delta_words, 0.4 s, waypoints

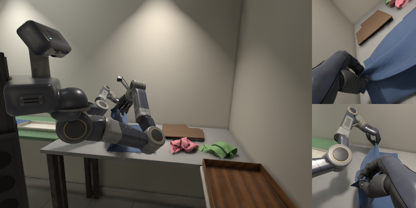R -234 244 1007, -67 75 4, 6 0 100, 0, tips 15 44 122, 23 58 126, 4 57 126, -12 50 122, -28 52 109. L -256 371 1358, 18 98 -1, -98 18 7, 0, tips 18 -46 121, 16 -62 126, 4 -58 125, -12 -53 122, -28 -54 109. Base. Camera 1259, 0 21 98, 100 -2 0

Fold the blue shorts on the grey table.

R right 34 down 30 near 4 tipleft 1t505530484i496478490m501488495r500500500l500500500 L right 13 down 12 tipaway 2 ccw 1 tipleft 2t502474485i504525490m501509495r500500500l500500500
